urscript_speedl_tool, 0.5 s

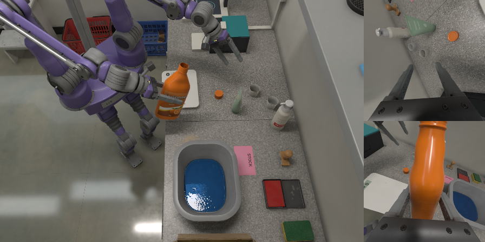R -45 843 585, 81 58 8, 23 -19 -95, 60. L 188 864 773, 56 79 -26, -72 62 32, 60. Camera 1047, -3 87 49, 100 3 0

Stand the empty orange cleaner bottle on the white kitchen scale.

speedl(in_tool([0.040, -0.220, 0.066, 0.38, 0.57, 0.11]), a=5) # right
rq_move(83) # right
speedl(in_tool([0.000, 0.000, 0.000, 0.00, 0.00, 0.00]), a=5) # left
rq_move(63) # left
